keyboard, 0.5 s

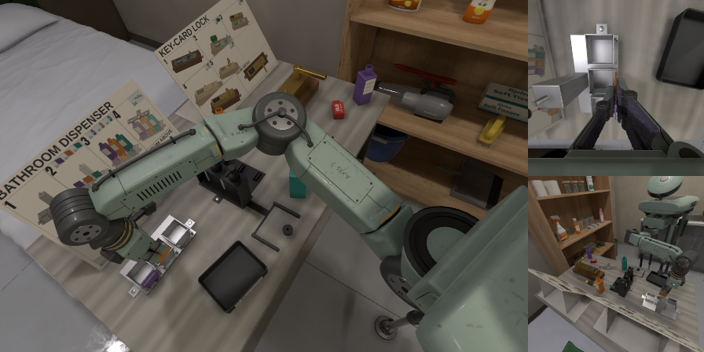R -308 629 220, 7 99 10, 84 0 -55, 2. Base. Camera 1509, -7 83 55, 100 9 0

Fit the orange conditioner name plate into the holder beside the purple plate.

> f10 w1 x2
